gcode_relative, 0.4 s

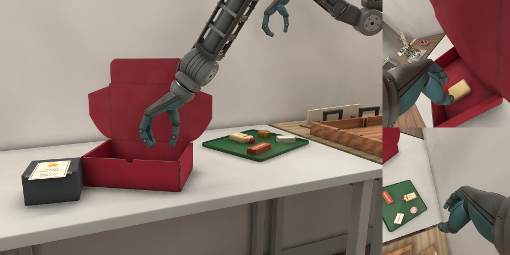R 359 -60 1211, -24 -9 -97, 91 33 -26, 40, tips 15 19 124, 21 74 125, 4 75 125, -12 75 122. L 334 615 908, 0 0 -100, -86 -51 0, 38, tips 15 -19 125, 21 -72 126, 4 -72 125, -13 -72 122. Base. Camera -302 1226 1145, 64 -74 -22, -76 -66 -1

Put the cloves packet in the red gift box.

T1 G91 G1 X0.0 Y0.0 Z0.0 A0.0 B0.0 C0.0 S40.3
T2 G91 G1 X-45.8 Y-22.1 Z-2.3 A0.0 B0.0 C0.0 S29.2
T2 M100 (thumb) 0.0 -1.9 0.0
T2 M100 (index) 0.0 -0.4 -0.3
T2 M100 (middle) 0.0 0.3 0.8
